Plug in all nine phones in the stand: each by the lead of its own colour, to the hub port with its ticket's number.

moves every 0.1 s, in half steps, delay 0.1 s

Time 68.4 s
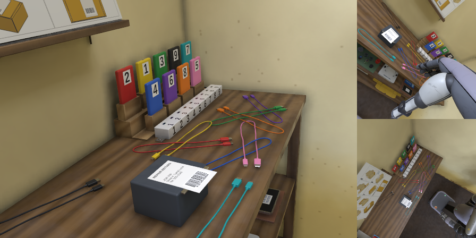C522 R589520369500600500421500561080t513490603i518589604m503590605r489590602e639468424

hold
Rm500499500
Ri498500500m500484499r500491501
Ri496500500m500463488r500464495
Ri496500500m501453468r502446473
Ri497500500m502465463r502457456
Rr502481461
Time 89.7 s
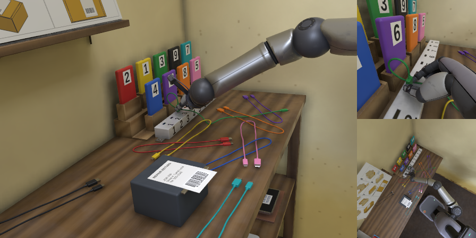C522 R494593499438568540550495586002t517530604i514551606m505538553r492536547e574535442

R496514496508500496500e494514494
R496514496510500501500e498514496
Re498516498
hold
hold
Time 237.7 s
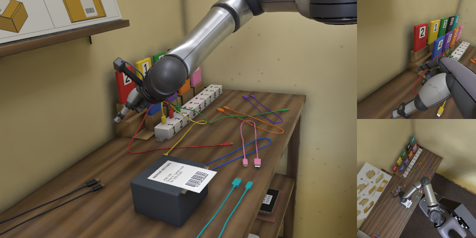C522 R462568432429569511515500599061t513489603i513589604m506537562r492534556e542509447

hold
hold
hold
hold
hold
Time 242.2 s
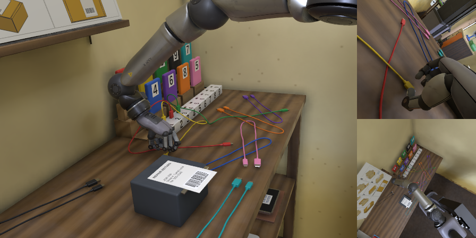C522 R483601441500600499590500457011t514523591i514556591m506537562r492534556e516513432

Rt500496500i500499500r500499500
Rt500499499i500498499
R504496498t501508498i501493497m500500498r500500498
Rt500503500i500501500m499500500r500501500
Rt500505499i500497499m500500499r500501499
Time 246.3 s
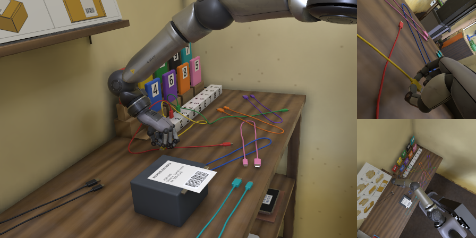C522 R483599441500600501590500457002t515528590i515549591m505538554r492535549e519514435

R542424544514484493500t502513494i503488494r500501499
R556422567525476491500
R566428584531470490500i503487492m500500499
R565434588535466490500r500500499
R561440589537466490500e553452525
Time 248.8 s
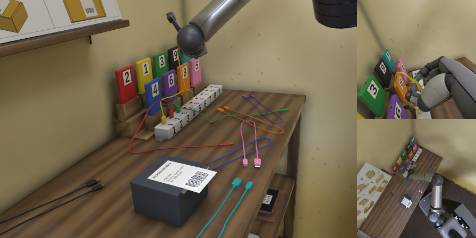C522 R500549506446543572580502560000t515530589i515549591m505538553r492536547e562487448

R451474511525466525500t500511495i503487491
R442484505525466527500
R432490500523466527500
R422500492523466527500
R414508489519466527500
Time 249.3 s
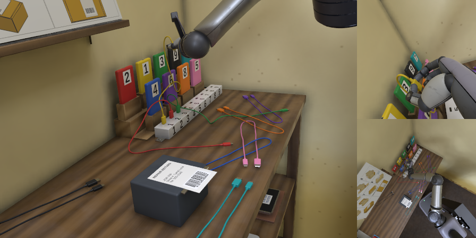C522 R489544508424519561563502578001t514530590i515548591m505538553r492536547e562490448

R412514499515474521500
R413516513509484515500
R423514524
R435512525
R459506516
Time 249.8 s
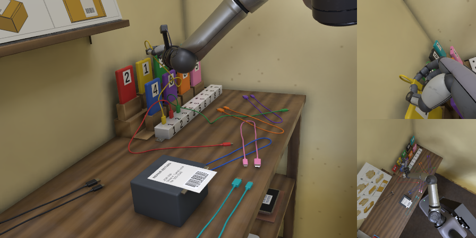C522 R471546509413503549549502587001t513530590i515548591m505538553r492536547e552500449

R480502507
hold
Rt503512494
hold
hold
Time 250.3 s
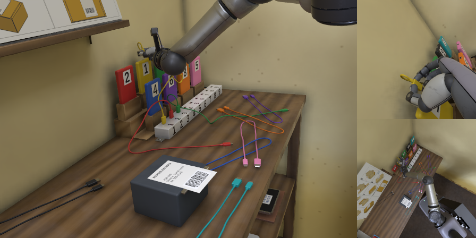C522 R466547512413502549549502587001t513530590i515548591m505538553r492536547e546503448

hold
hold
R498498496
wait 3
R498502498501506514500
R496504496503512524500
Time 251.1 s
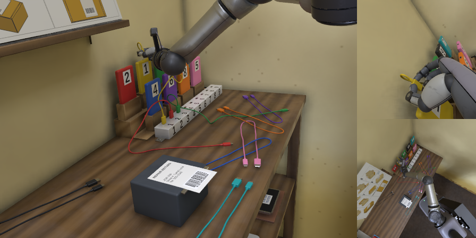C522 R466548512413502549549502587001t514530590i515548591m505538553r492536547e546503448

R496506496503512524500
R496504496
R498504496502504506500
hold
R500502498
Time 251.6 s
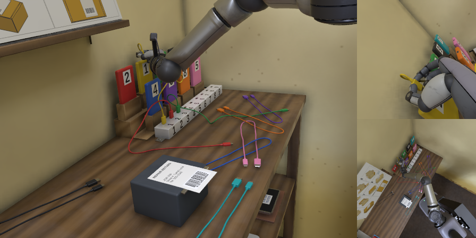C522 R465549512416492554554507584001t514530590i515548591m505538553r492536547e543507447

R500502498
hold
hold
hold
Rt503518490i504483489
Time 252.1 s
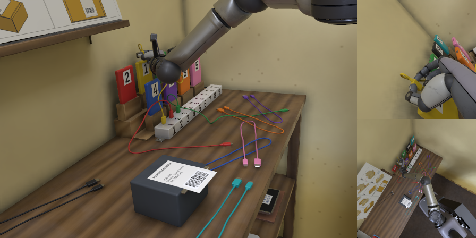C522 R466549512416491554554507584001t515530590i515548591m505538553r492536547e542507447

R498502496502500498500t504520488i505481487
R498504496504500496500t504521487i505481486
R498506496506500494500
R498508496506500492500
R496510496506500492500
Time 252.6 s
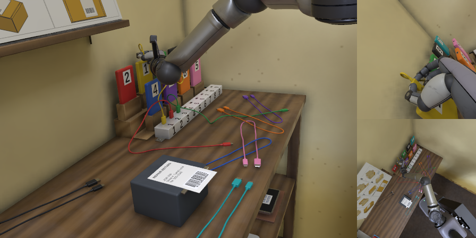C522 R466549512416492554554504584000t516530590i516548591m505538553r492536547e541508447

hold
hold
hold
R496506496
hold
hold
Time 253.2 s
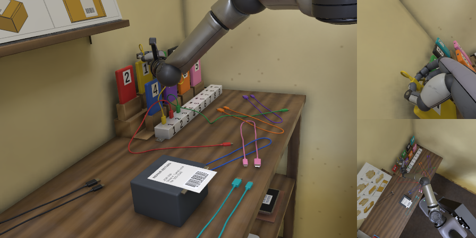C522 R466550512416492554554500584000t517530590i515548591m505538553r492536547e540508446

R496508496500500494500
R496510496501500490500
R494512496501500486500
R494514496499500486500
R494514496499500484500
R494514496499498484500
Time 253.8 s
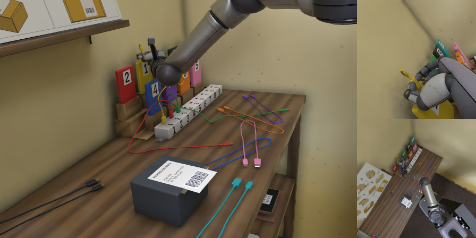C522 R466551512416497555555496584000t518531590i515548591m505538553r492536547e540508446

R492514494499498488500
hold
R494510494500500506500
R496508494501500514500
R496508494501498516500
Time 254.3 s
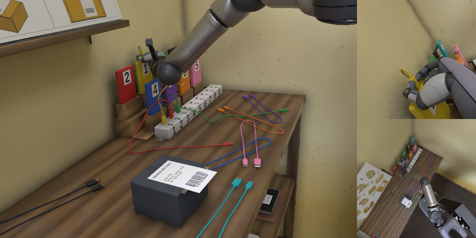C522 R465552512416503555554493584000t520531590i515548591m505538553r492536547e540507446

hold
R496508494498498502500
R494506494498500494500
R494506496498500492500
hold
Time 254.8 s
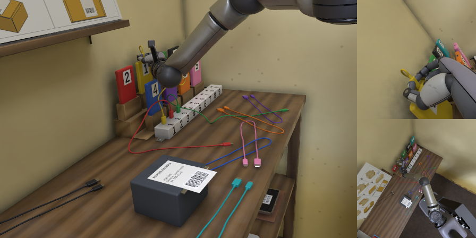C522 R466552512416497555555496584000t520531590i515548591m505538553r492536547e539508446

hold
hold
R496508494500500496500
R496508494504500494500
R494510494509500490500
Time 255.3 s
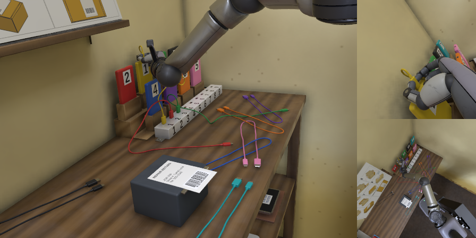C522 R465552512416500555555493583000t520531590i515548591m505538553r492536547e539508446

R492510494511500489500
R492510494509500490500
hold
hold
hold
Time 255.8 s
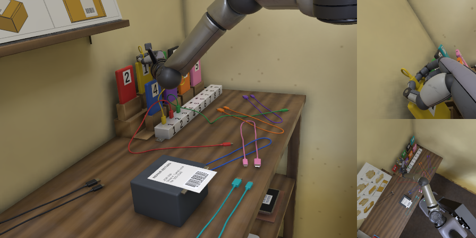C522 R465552512417501556555485582000t520531590i515548591m505538553r492536547e537508445

R498504496t500519487i505480486
R500498498t498514492i503486491m500500502r500499502
R500496498t496502498i501497497m500499506r500498505
R502496496t495493502i499506500r500498506
R512496493t495492502i499507500m500500505r500498506
R525492485t495494501m500500502r500500504
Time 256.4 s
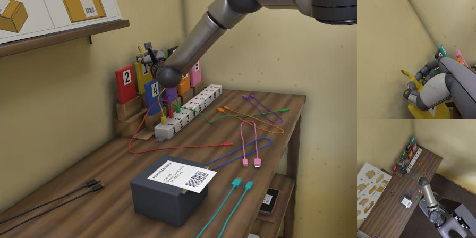C522 R465552512417502555554486583002t518529590i515550591m505537558r492534551e538507446

R541486476t496496500i499502501m500500502
R560482467m500500503
R581478454t499500499i500499500
R597476445500498498500t501501500
R591478439494494492500
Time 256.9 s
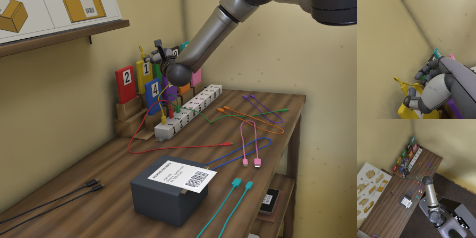C522 R472550508417502555555486583010t513523591i514555592m505537562r492534555e547502448

R577486440487490481500t501501500
R553498441481486475500t501501500e553432491
R535510442478484469500e529430486
R525518443478484465500e503426480
R519526443478484463500e485428477
